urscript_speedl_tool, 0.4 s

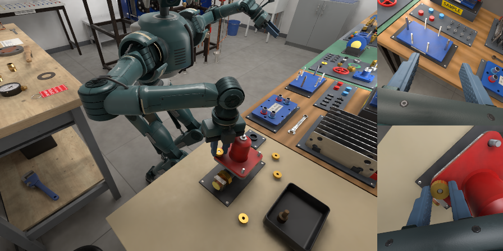R 99 454 389, 1 100 0, 97 -1 26, 26. L 458 308 1065, 76 55 -35, -42 1 -91, 60. Base. Camera 1354, 1 67 74, 100 -1 0

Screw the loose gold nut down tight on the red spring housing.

speedl(in_tool([0.000, 0.001, 0.000, 0.00, 0.00, 2.25]), a=5) # right
rq_move(255) # right
speedl(in_tool([0.000, 0.000, 0.000, 0.00, 0.00, 0.00]), a=5) # left
rq_move(115) # left
set_base([0.000, 0.000, 0.000])
